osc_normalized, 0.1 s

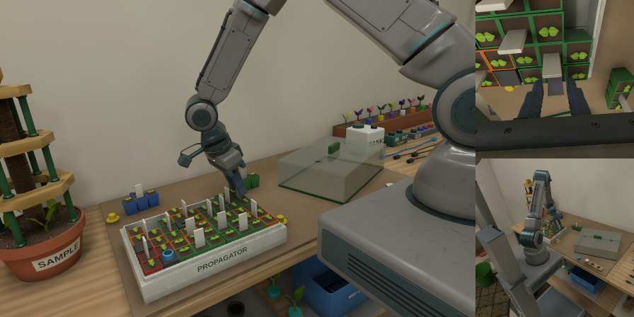R 472 197 874, 1 -35 -94, 100 1 1, 31. Camera -148 527 1206, 83 -45 -34, -50 -86 -7

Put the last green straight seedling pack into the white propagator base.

[0.021, -0.016, 0.081, 0.016, -0.012, -0.048, 0.44]
